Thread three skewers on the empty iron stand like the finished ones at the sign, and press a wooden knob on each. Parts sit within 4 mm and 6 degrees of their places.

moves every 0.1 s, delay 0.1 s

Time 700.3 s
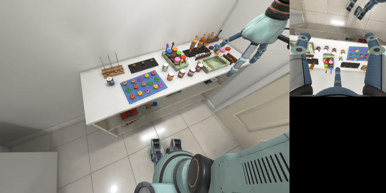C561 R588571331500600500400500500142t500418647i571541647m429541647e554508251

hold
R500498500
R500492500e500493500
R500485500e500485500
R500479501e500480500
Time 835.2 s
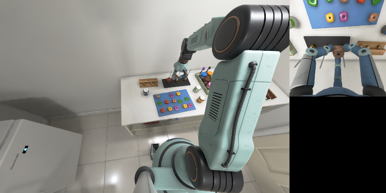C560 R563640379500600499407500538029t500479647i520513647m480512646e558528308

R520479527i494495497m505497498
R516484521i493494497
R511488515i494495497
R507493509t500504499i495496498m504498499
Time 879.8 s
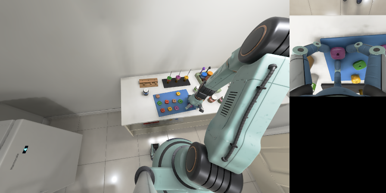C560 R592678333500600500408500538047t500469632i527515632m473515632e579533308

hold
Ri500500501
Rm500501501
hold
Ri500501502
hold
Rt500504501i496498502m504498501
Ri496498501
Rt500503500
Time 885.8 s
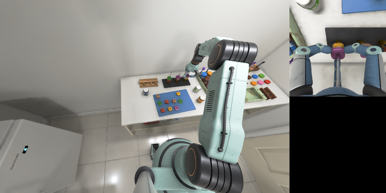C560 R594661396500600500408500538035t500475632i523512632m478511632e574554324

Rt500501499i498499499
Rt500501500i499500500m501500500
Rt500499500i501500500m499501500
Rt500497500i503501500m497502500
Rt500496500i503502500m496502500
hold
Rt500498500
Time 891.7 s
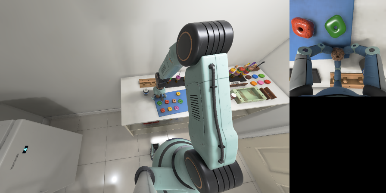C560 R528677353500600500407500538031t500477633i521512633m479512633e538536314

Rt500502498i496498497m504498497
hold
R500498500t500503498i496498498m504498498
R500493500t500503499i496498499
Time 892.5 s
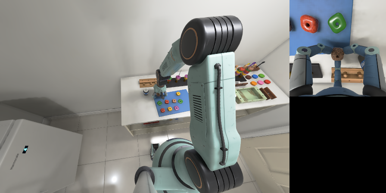C560 R529670355500600500407500538030t500477632i520511632m480511632e539533312

R518468526
R521467530500501500500
R522468531
R522467533
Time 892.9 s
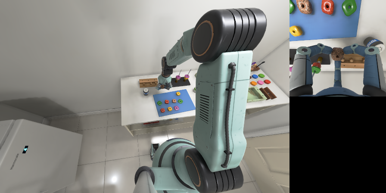C560 R537657366500600500408500539030t500477632i520511632m480511632e544529309

R522467532
R522467532
R521469531
R519472528i496497498m503497499
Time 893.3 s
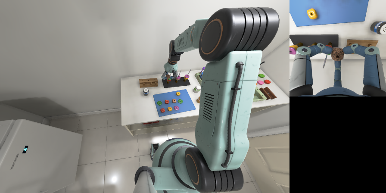C560 R546642380500600500408500539030t500477632i520511632m480511632e549528309

R516476524
R513481519
R509487513
R505492508
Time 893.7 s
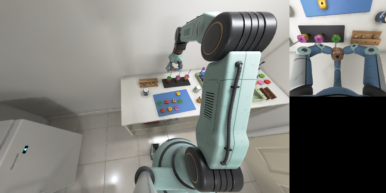C560 R553633390500600500408500538030t500477632i520511632m480511632e553531311

R502496504
hold
hold
hold
R500500500
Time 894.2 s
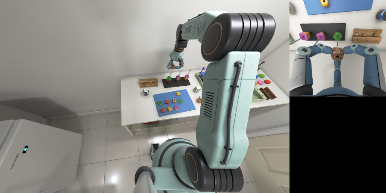C560 R554631391500600500408500539030t500477632i520511632m480511632e553532312

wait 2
R500506499i497496498m504498498
R500512498
R501515498
R501514500
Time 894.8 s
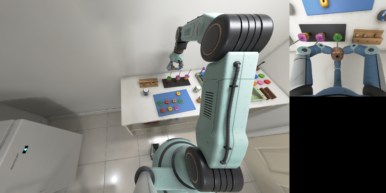C560 R554634391500600500408500539030t500476632i520511632m480511632e553532312

R500512500
R499511500
R500511500
R500511500
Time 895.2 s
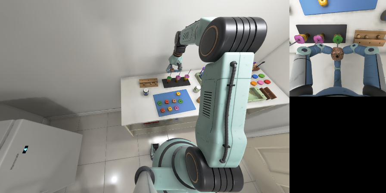C560 R554640390500600500408500539030t500476632i520510632m480511632e553534314

R500514500
R500518500
R500525500
R500530500
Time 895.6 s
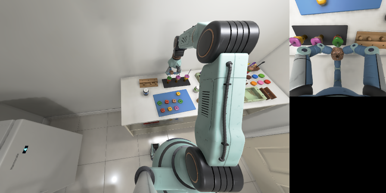C560 R554647391500600500408500539030t500476632i520510632m480511632e554537316

R500528500
R500522500
R499514500
R499508500
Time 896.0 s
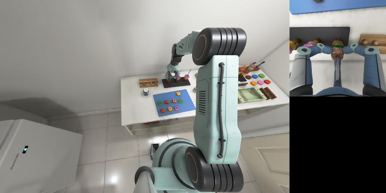C560 R554658390500600500408500539030t500476632i520510632m480511632e554543320

R500503500
hold
hold
hold
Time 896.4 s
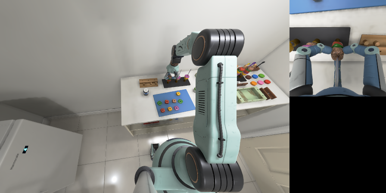C560 R554659390500600500408500539030t500476632i520510632m480511632e553544321

hold
Rt500502499i498499499m501499499
Rt500500499i499500500m501500500
Rt500498500i502501500m498501500
Rt500495500i504502500m496502500
Rt500493501i506503500m493504500
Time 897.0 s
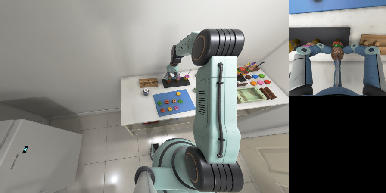C560 R554659390500600500408500539032t500475632i521511632m480511632e554544321

Rt500495500i505503500
Rm497502500
Ri501502500m499501500
hold
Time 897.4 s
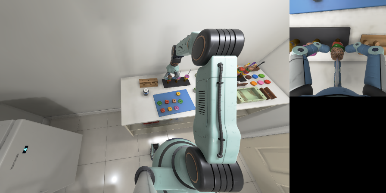C560 R554659390500600500408500539045t500469632i526514632m474515632e554544321

hold
R500496500
R500487500
R500477499
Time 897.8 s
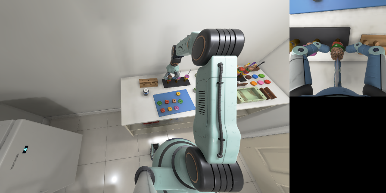C560 R554658390500600500408500539045t500469632i526515632m474515632e554543321

R501468498
R504461494
R507456489
R511467481
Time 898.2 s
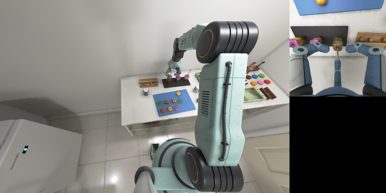C560 R554645389500600500408500539045t500469632i526515632m474515632e554536315

R516492472
R519517469
R519532471
R517539473
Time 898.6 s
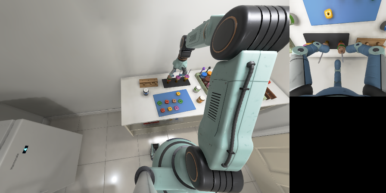C560 R561640379500600500408500539045t500469632i526515632m474515632e557527308

R516541474
R515540475
R513536477
R511531480
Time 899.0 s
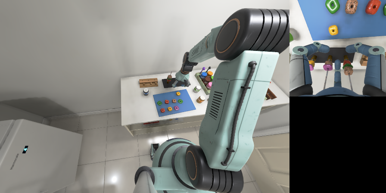C560 R568658367500600500408500539045t500469632i526515632m474515632e561530310

R509525485
R506517490
R504510494
R502504497
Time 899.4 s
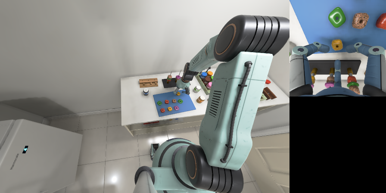C560 R571669360500600500408500539045t500469632i526515632m474515632e563533312

R501502498
hold
R500500500
hold
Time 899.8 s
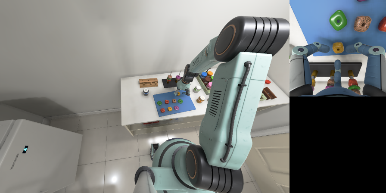C560 R572670360500600500408500539045t500469632i526515632m474515632e564534313

hold
R499505499
R499510498
R499514499500499500500
R499515500
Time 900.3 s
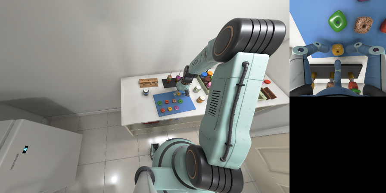C560 R572673359500600500408500538045t500469632i526515632m474515632e564535314

R500512500
R500507500
hold
hold
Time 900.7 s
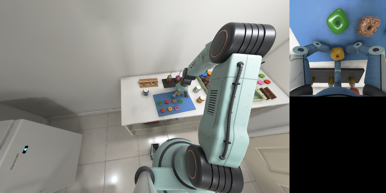C560 R572677359500600500407500538045t500469632i526515632m474515632e564538316

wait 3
Rt500504500i496498500m504498500
hold
Ri496498500m504498500
Rt500505500i496497500m504498500
Ri496497500m504498500
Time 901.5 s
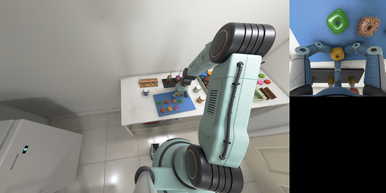C560 R572677359500600500407500538038t500473632i523514632m477513632e564538316

Ri496497500m504498500
Rt500498500i499500500m501500500
Rt500500499i497499498m503498498
Rt500502498i496498497m504497497
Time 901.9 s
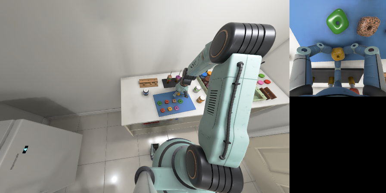C560 R572677359500600500407500538032t500475632i520512633m479512633e564538316

Rt500503499
R500498500t500503499i495498498m505498498
R500493500
R500485501
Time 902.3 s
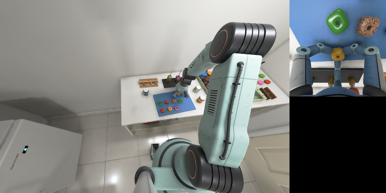C560 R572676359500600500407500538030t500476632i519511632m480511632e564538316

R501477505
R501469510
R501461518
R501455524
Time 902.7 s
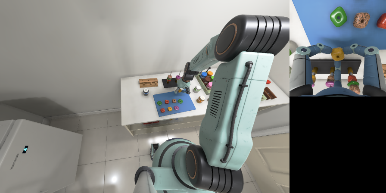C560 R572665362500600500407500538030t500476632i519511632m480511632e564533312

R501453526
R501453528
R501454531
R502460534
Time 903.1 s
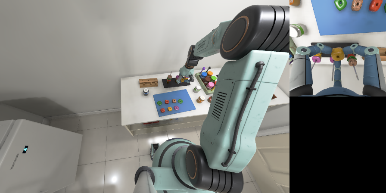C560 R572645374500600500407500538030t500476632i519511632m480511632e562527307

R502471538500501500500
R502481536
R501487531
R501492522
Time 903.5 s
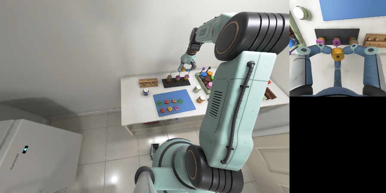C560 R573633389500600500408500539030t500476632i519511632m480511632e562531311

R501496513
R500498507
hold
hold
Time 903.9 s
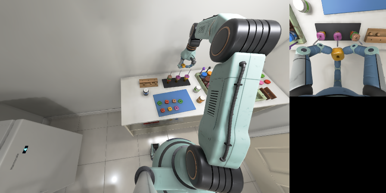C560 R573631394500600500408500539030t500476632i519511632m480511632e562535314

hold
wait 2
R501505500
R502511500
R501514500
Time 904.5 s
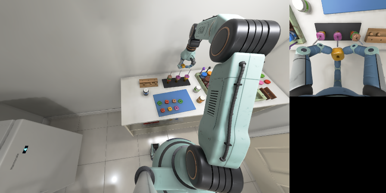C560 R574633394500600500408500539030t500476632i519511632m480511632e563536315

R500514500
R500512500
R500511500
R500510500
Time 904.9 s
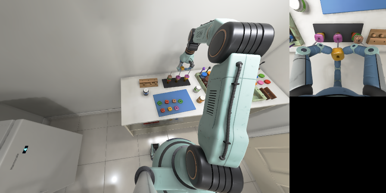C560 R574638394500600500408500539030t500476632i519511632m480511632e563538316

R500511500
R500515499
R500519499
R500525499
